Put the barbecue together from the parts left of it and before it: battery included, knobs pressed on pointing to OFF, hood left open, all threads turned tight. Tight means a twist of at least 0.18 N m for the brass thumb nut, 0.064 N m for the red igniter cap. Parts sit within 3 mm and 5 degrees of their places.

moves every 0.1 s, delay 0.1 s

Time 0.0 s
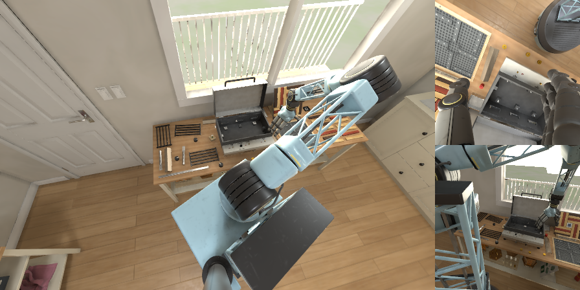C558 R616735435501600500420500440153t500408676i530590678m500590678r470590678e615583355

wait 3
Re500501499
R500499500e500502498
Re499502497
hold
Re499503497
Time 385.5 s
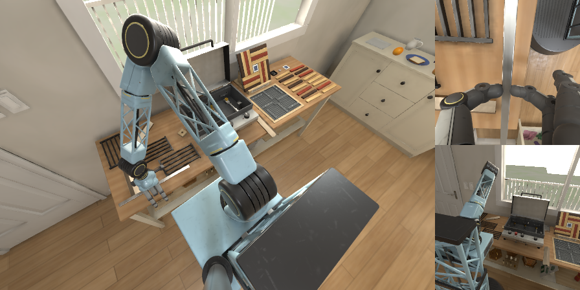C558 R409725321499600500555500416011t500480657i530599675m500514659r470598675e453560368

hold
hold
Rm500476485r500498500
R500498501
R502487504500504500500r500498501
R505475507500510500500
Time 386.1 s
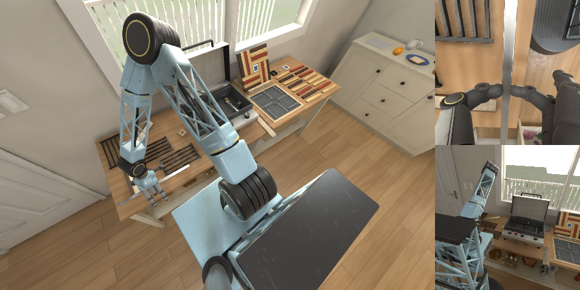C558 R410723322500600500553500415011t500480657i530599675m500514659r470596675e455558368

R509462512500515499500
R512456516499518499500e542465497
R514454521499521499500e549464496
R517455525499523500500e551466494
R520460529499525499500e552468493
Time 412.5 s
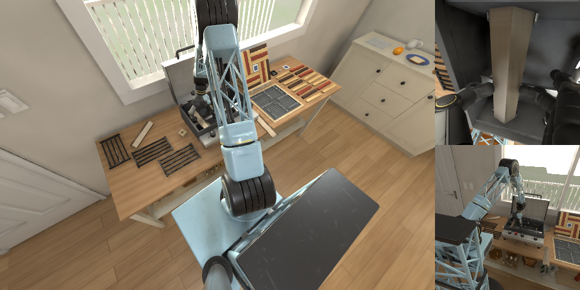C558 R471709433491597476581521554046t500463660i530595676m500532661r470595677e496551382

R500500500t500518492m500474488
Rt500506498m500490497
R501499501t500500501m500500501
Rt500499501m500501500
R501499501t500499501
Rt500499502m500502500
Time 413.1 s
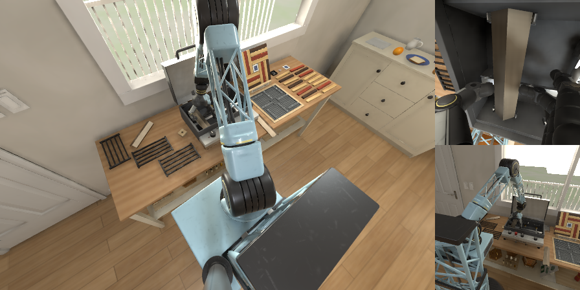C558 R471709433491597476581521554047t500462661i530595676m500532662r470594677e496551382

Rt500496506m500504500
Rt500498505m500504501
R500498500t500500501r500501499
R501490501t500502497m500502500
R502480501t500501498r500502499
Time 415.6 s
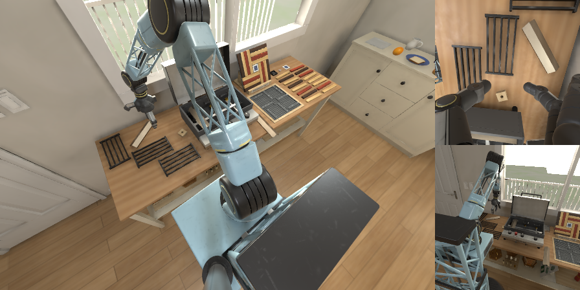C558 R395689409497599488437507578066t500454672i530625657m500544674r470625657e473547370

R450519514500480504500
R453526512500480505500
R459535512500480505500
R464541511500481504500
R470547509500483504500
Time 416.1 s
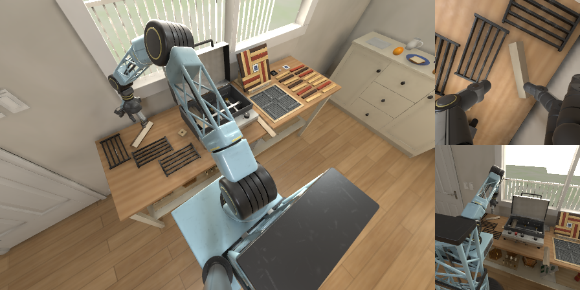C558 R372704416496599485413504549066t500454672i530625657m500544674r470625657e459572380

R476547507500485504500
R484540505500489503500
R490530503500492502500
R495516501
hold
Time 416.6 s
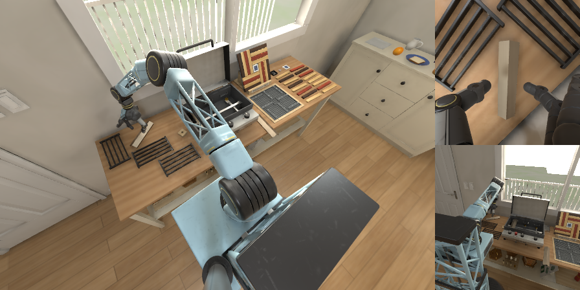C558 R364722418495598483405501531066t500454672i530625657m500544674r470625657e452591384

R501500501501500501500
R501500500
hold
R500502500
R501513501
R501525502
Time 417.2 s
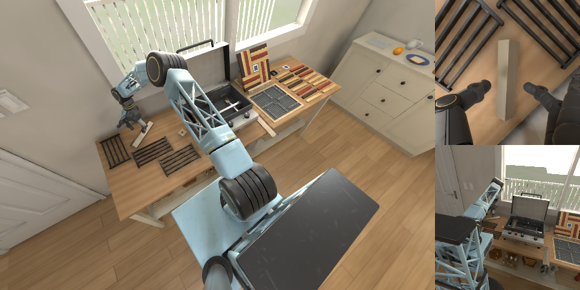C558 R363723419494599484405500531066t500454672i530625657m500544674r470625657e452592385

R501530502e498523506
R500527502
R501522501
R500516500
hold
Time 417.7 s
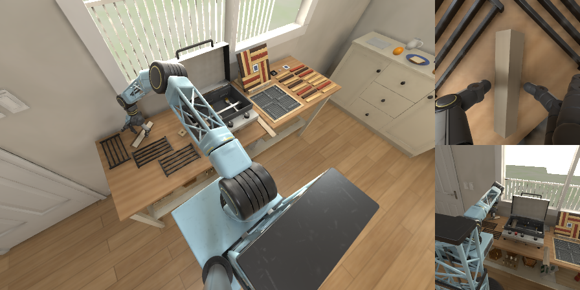C558 R364736419495598483405500531067t500454671i530625657m500544674r470625657e450602386

R500507500
hold
hold
R501508500t500503497m500499497
R501509500t500507492m500495492
R501509500t500510488m500491488
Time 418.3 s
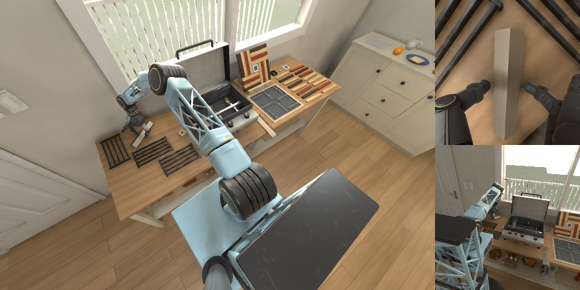C558 R363736420496599483405501532066t500454669i530625657m500543672r470625657e450603386

Rt500513490m500490490
Rm500496497
Rt500507500m500496499
Rt500498508i500498501m500495500r500497503
Rt500495508i500497502m500493497r500495504
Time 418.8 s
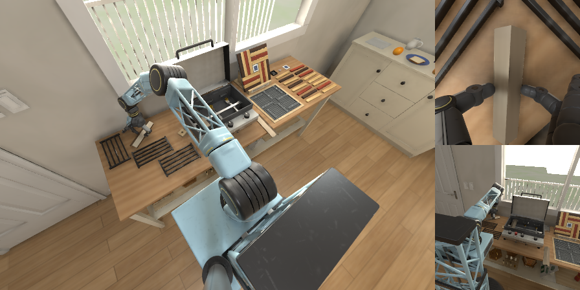C558 R364738420495599484405500531047t500466659i530624657m500536663r470625657e450603387

R500500499i500497502r500496503
R500500499t500501499i500496503m500494496r500498502
R500500499t500503497r500498502
Rt500505494i500497503m500493497r500496503
Rt500506494i500497503m500492498r500499501
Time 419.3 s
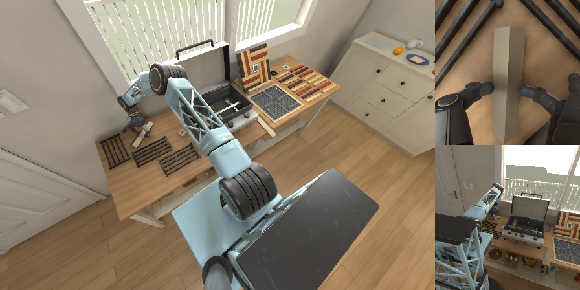C558 R364738419495599484405500531048t500462663i530619662m500533660r470620662e450603386

Ri500497503m500491498r500499501
Rt500505498i500497502r500498501
Rm500490497r500499500
Rt500506498m500489496r500500499
Rt500507497i500498501m500488496r500497502
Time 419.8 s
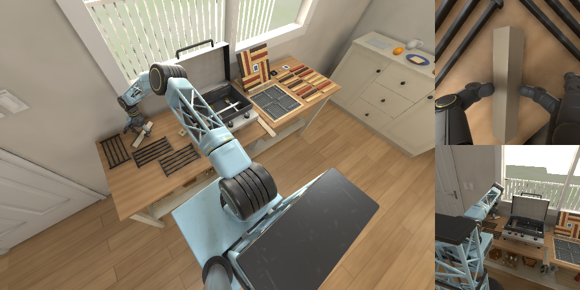C558 R364738419495599484405500531046t500463660i530615665m500532661r470616664e450602386

Rt500508496i500498502m500487495r500496503
R500497500
R500493500t500509496i500498502m500485494r500497502
R500489500
R501485500t500510496i500500499m500484494r500497502
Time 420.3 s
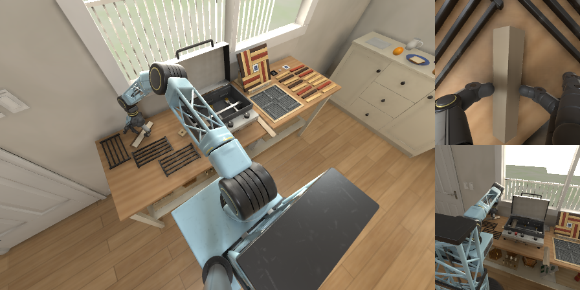C558 R364736419494599484405500531046t500463660i530613667m500532661r470612666e451601386

R500478501i500501499m500483493
R500472501t500511496i500499500m500482493r500498502
R500473500t500512495i500496502m500481492r500498502
R500478499
R500488500
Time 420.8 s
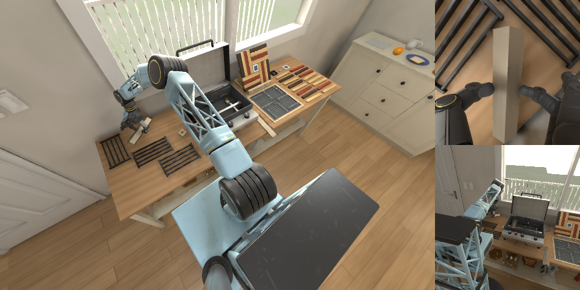C558 R364725420494599484405500531046t500463660i530609668m500532661r470610669e453592385

Rt500513494i500498501m500479491
hold
Rt500514494i500498502m500478490
R501497499
R506486499500498499500t500516493i500498502m500476489r500499500
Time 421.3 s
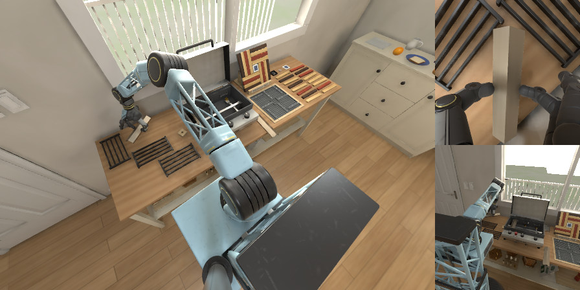C558 R364723420494598484405500531046t500463660i530607670m500532661r470609669e453591385

R512473500500497499500
R519460500500495499500i500497501m500475489r500498501
R525454500499494499500t500517492i500498501m500474488r500495502
R531453499499494499500i500498501r500495503
R537456499499494498500t500518492i500498501m500473487r500496502e532462498
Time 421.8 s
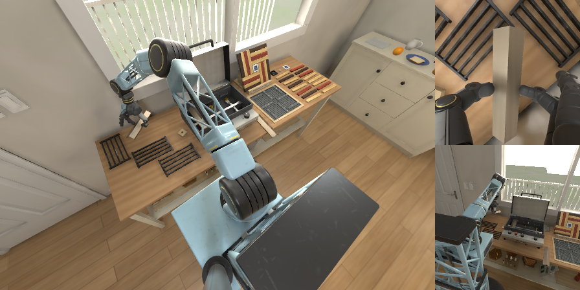C558 R373706419497599483403501524046t500463660i530604672m500532661r470604671e463574384

R542461499500493498500e534464498
R547468499500493497500t500519491i500498501m500471486r500498501
R551476499499493497500
R554483499499493498500t500520491i500498501m500470485r500498501
R557491499499493498500
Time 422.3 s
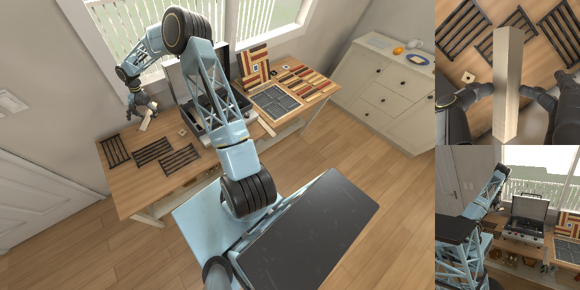C558 R397689418502599483401504512046t500463660i530601673m500532661r470601673e481556381

R558495499499493498500t500521490i500497501m500469484r500497502
R557498499500494498500
R557499500500494498500t500522489i500498501m500468483r500497501
R557500500500494497500
R557500502500493497500t500523489i500498501m500466482r500498501e531488497
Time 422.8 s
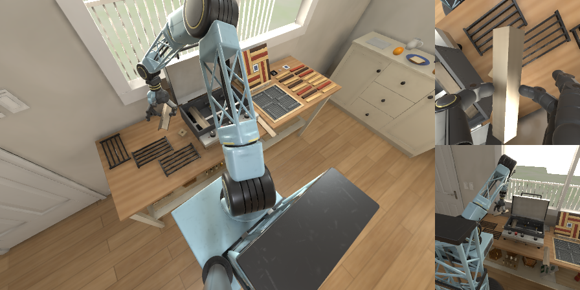C558 R427687417506598484400506500046t500463660i530598675m500532661r470597675e498545378

R556500506500493498500e532490498
R556500509500493498500
R555500512500493497500t500523488i500498501r500498501
R554500515500493497500
R553500519500492498500
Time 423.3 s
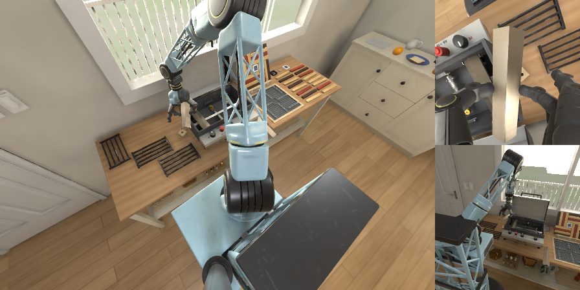C558 R456687421512598485401510487046t500463660i530596676m500531661r470596676e514541377

R553501522501492498500
R551501525501492497500e524502502
R549501528501492497500
R547501531501492498500
R546501533501492498500
